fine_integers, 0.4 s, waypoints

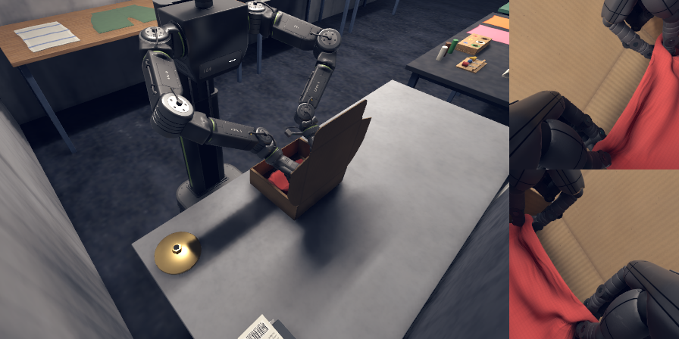R 591 -56 68, 36 0 -93, 86 38 33, 1, tips 13 27 105, 20 40 105, 7 41 105, -9 36 47, -18 35 43. L 591 76 66, 36 0 -93, -86 38 -33, 0, tips 12 -29 105, 21 -42 105, 7 -40 106, -9 -36 47, -18 -35 43. Base. Camera 963 -601 796, -51 48 -71, 67 74 1
59121,-5570,6772,15758,23369,2923,55,1333,2705,10473,2018,3983,10479,667,4056,10483,-857,3633,4695,-1833,3514,4253,59068,7605,6629,-15752,23414,-2901,0,1243,-2911,10495,2083,-4181,10544,677,-4044,10589,-885,-3595,4672,-1819,-3465,4286,0,0,0

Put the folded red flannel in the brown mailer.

61255,-5584,4339,15722,23298,3054,0,1334,3406,10223,1967,4331,10478,519,4313,10395,-857,3583,4845,-1783,3414,4553,61228,7612,4253,-15727,23308,-3074,53,1340,-3664,10144,1965,-4583,10492,527,-4244,10389,-885,-3495,4972,-1769,-3415,4586,5,0,0
